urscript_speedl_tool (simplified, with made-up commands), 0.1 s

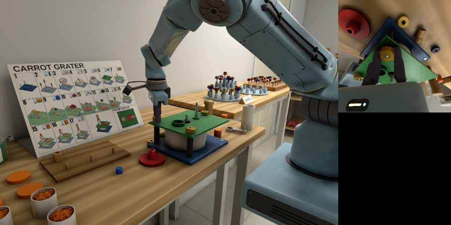R -37 219 718, 1 100 0, -23 0 97, 25. Camera 328, 0 28 96, 100 -2 0

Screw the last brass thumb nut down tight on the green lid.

speedl(in_tool([-0.023, -0.008, 0.000, 0.01, 0.01, 2.17]), a=5)
rq_move(198)
